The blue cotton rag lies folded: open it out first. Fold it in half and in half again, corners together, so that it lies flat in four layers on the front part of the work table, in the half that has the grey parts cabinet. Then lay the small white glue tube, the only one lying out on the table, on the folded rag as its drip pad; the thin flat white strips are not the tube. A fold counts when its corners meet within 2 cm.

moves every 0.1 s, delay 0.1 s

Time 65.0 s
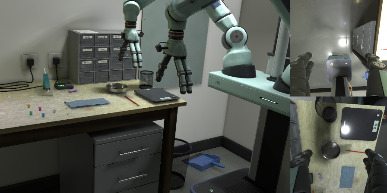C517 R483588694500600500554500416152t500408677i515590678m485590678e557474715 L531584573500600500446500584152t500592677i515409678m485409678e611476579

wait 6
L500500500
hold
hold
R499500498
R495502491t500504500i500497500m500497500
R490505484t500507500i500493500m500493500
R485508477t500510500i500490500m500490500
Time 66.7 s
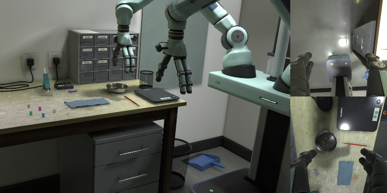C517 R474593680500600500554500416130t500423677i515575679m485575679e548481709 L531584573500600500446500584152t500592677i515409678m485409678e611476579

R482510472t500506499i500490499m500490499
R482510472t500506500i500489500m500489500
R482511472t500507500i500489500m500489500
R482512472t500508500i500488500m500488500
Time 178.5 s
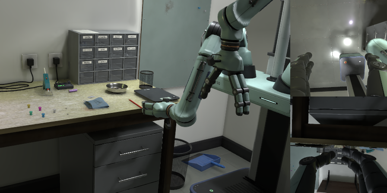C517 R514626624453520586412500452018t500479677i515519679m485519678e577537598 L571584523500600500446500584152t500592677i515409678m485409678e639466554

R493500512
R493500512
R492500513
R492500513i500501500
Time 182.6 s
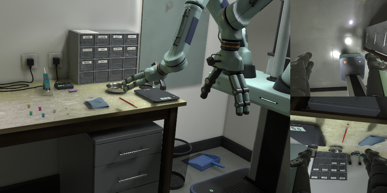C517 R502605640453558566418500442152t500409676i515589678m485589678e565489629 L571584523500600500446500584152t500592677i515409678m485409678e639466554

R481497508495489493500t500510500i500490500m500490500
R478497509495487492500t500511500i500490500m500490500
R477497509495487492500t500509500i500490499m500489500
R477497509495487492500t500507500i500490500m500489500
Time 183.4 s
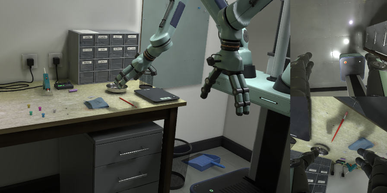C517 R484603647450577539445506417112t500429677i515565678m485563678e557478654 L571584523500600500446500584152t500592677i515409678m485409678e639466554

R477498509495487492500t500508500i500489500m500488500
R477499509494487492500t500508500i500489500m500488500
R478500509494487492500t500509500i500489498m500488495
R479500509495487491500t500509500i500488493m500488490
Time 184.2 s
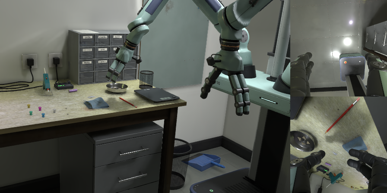C517 R465604654461592508481501402064t500449677i515536664m485534662e547479683 L571584523500600500446500584152t500592677i515409678m485409678e639466554

R481506507500485493500t500511486i500490498m500491499
R481508506501485493500t500511485i500494499
R482509507502485493500t500511490i500495500
R482509507502485493500t500509495
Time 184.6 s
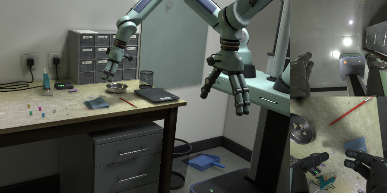C517 R458606657469595502500502400042t500462664i515526660m485525660e540486692 L571584523500600500446500584152t500592677i515409678m485409678e639466554

R482511506502485493500t500507499
R483512505502485494500t500506500
R483513505502485494500t500499500
R483512506502485494500t500503500
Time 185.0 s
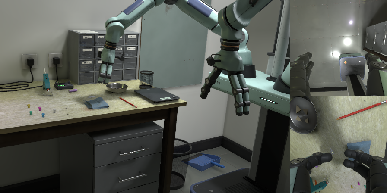C517 R451611659479598499522503403030t500472659i515524660m485524660e533497696 L571584523500600500446500584152t500592677i515409678m485409678e639466554

R483513506502486493500
R484513505502486493500
R484513505502485494500
R484513506502485494500
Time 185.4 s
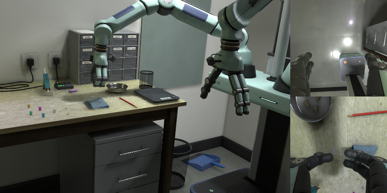C517 R443617662492600498545502411028t500474659i515524660m485524660e526511695 L571584523500600500446500584152t500592677i515409678m485409678e639466554

R485512505502487495500
R488510503502489496500
R493505501501494498500
hold
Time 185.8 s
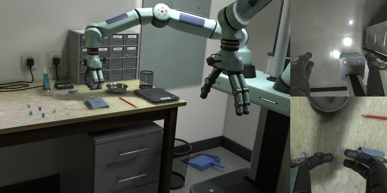C517 R438621664499600499560500420028t500474659i515524660m485524660e521526690 L571584523500600500446500584152t500592677i515409678m485409678e639466554

hold
hold
R500507501500501500500
R500515501500503500500
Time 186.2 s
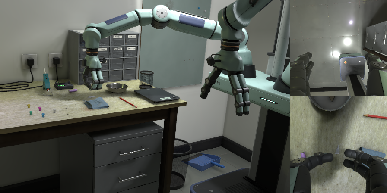C517 R438622664499600499561500421028t500474659i515524660m485524660e520528689 L571584523500600500446500584152t500592677i515409678m485409678e639466554

R501521501500505500500
R500520501500505500500
R500515501
R500509500500501500500
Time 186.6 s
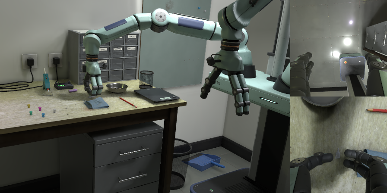C517 R438630665500600500556500417028t500474659i515524660m485524660e519533689 L571584523500600500446500584152t500592677i515409678m485409678e639466554

R500506499
R500506499
hold
hold
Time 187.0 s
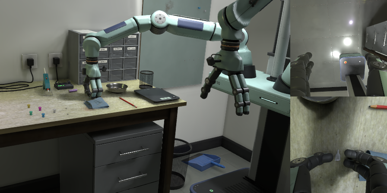C517 R438633665500600500555500417028t500474659i515524660m485524660e519535688 L571584523500600500446500584152t500592677i515409678m485409678e639466554

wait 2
R500500500
R501500501
R502501502
hold
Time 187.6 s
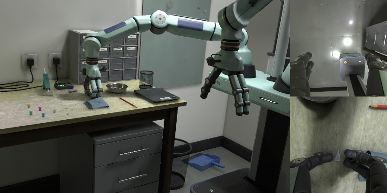C517 R438633665500600500555500417028t500474659i515524660m485524660e519535688 L571584523500600500446500584152t500592677i515409678m485409678e639466554

R501500501
hold
hold
hold
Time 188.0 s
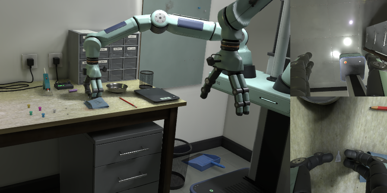C517 R438633665500600499555500417027t500474659i515524660m485524660e519534689 L571584523500600500446500584152t500592677i515409678m485409678e639466554

Rt500503500i500496500m500496500
Rt500504500i500495500m500495500
Rt500504500i500495500m500495500
Rt500504500i500495500m500495500
Rt500503500i500495500m500495500
Rt500503500i500495500m500495500
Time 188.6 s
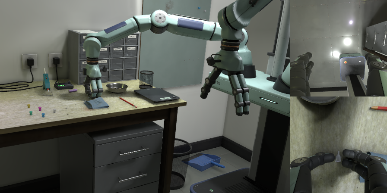C517 R438633665500600499555500417018t500478659i515519660m485519660e519534689 L571584523500600500446500584152t500592677i515409678m485409678e639466554

Rt500503500i500495500m500495500
Rt500504500i500495500m500495500
Rt500504500i500495500m500495500
Rt500504500i500495500m500495500
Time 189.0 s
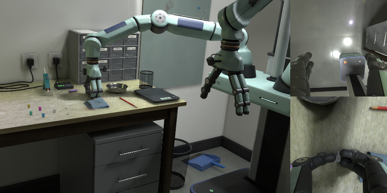C517 R438633665500600499555500417009t500482659i515513660m485513660e519534689 L571584523500600500446500584152t500592677i515409678m485409678e639466554

Rt500505500i500495500m500495500
Rt500501499i500499499m500499499
R500501500t500502498i500498498m500498498
Rt500502497
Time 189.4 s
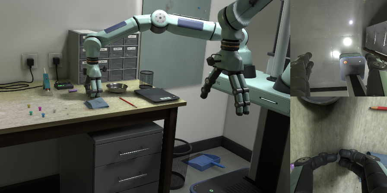C517 R438633665500600499555500417003t500485660i515510661m485511661e519534689 L571584523500600500446500584152t500592677i515409678m485409678e639466554

Rt500504498i500497498m500496498
hold
R500501500t500503499
hold
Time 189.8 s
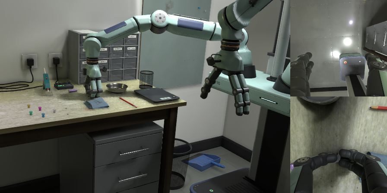C517 R438633665500600499555500417003t500485658i515510660m485511660e519534689 L571584523500600500446500584152t500592677i515409678m485409678e639466554

hold
hold
R500499500i500497499
R500497500t500502499
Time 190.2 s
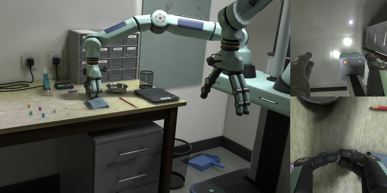C517 R438633665500600499555500417003t500485658i515510660m485511660e519535689 L571584523500600500446500584152t500592677i515409678m485409678e639466554

R500497500t500502500i500498499
Rt500501500m500497498
hold
hold
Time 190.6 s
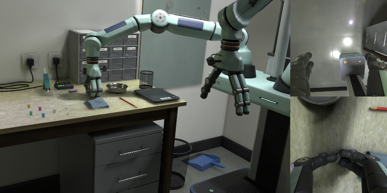C517 R438633665500600499555500417002t500485659i515509660m485511661e519534689 L571584523500600500446500584152t500592677i515409678m485409678e639466554

R500491500
R501482500
R501477498
R502478495
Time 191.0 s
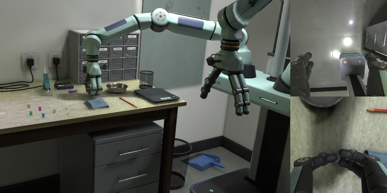C517 R438629665500600499555500417003t500485659i515509660m485511661e520531689 L571584523500600500446500584152t500592677i515409678m485409678e639466554

R505485485500501500500i500499499
R509491475500503500500
R512496467500503500500
R513498463500503500500
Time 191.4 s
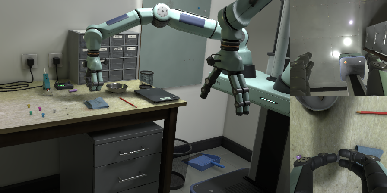C517 R440622659499600499554500416003t500485659i515509660m485511661e521526687 L571584523500600500446500584152t500592677i515409678m485409678e639466554

R514500461500503500500
R514501462500503499500
R511502468500503500500
R508506477500503500500
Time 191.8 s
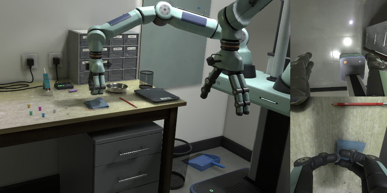C517 R446622643500600500550500413003t500485659i515510660m485510661e522524679 L571584523500600500446500584152t500592677i515409678m485409678e639466554

R505511487
R502514494
R500515498
R500515500
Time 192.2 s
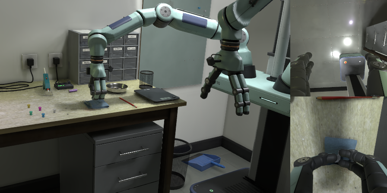C517 R448626636500600500548500412003t500485659i515510660m485511661e522526674 L571584523500600500446500584152t500592677i515409678m485409678e639466554

R500509500
R500502500
hold
hold
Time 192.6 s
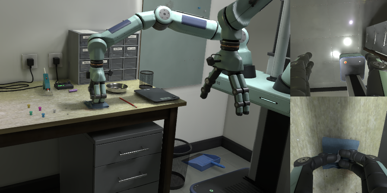C517 R448630636500600500548500412003t500485659i515510660m485510661e521528674 L571584523500600500446500584152t500592677i515409678m485409678e639466554

Rt500501500m500498499
Rt500501500i500499500m500499500
Rt500499500i500501500m500501500
hold
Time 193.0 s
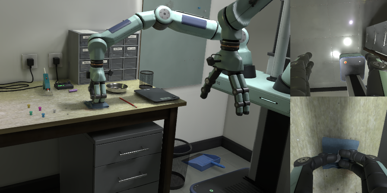C517 R448630636500600500548500412003t500485659i515510660m485511661e521528674 L571584523500600500446500584152t500592677i515409678m485409678e639466554

Rt500498500i500502500m500502500
Rt500498500i500502500
Rt500496500i500505500m500505500
Rt500494500i500508500m500508500
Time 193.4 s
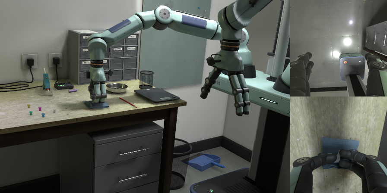C517 R448630636500600500548500412006t500483659i515511661m485512661e521528674 L571584523500600500446500584152t500592677i515409678m485409678e639466554

Rt500493500i500510500m500509500
Rt500496500
hold
Rm500501499
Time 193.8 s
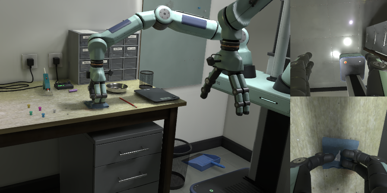C517 R448630636500600500548500412021t500477659i515520661m485520661e521528674 L571584523500600500446500584152t500592677i515409678m485409678e639466554

hold
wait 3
R500490500t500497500i500503499m500503500
R500478501t500494500i500506499m500507500
R502468502t500490501i500509500m500510500
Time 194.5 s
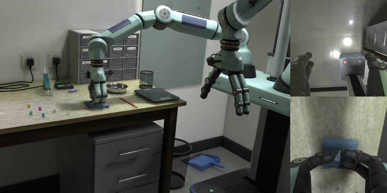C517 R448630636500600500548500412023t500477659i515522661m485521660e522527674 L571584523500600500446500584152t500592677i515409678m485409678e639466554

R505464503t500489501i500511501m500512501
R510461507t500489504i500512506m500512506
R517460512t500493504
R522460516e514459524
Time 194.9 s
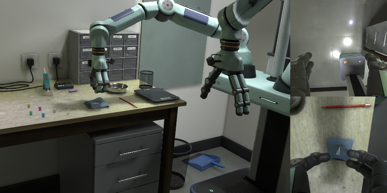C517 R449616637499600499548500412043t500466660i515532661m485532660e525515678 L571584523500600500446500584152t500592677i515409678m485409678e639466554

R523462517
R519470515
R513479511
R507490506
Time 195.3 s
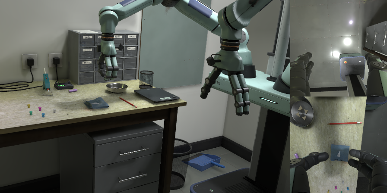C517 R458599643499600499548500412055t500461664i515539666m485539666e532499687 L571584523500600500446500584152t500592677i515409678m485409678e639466554

R502497502t500499501
hold
hold
hold
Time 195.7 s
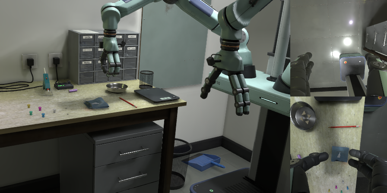C517 R461595645500600499548500412056t500460664i515539666m485539666e533496688 L571584523500600500446500584152t500592677i515409678m485409678e639466554

hold
hold
hold
hold
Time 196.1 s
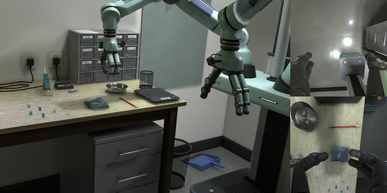C517 R461595645500600500548500412056t500460665i515539666m485539666e533496688 L571584523500600500446500584152t500592677i515409678m485409678e639466554

hold
hold
hold
hold
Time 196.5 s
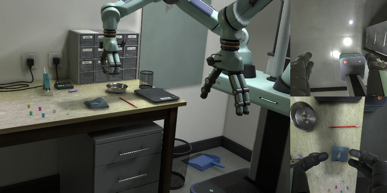C517 R461595645500600500548500412056t500460665i515539666m485539666e533496688 L571584523500600500446500584152t500592677i515409678m485409678e639466554

done
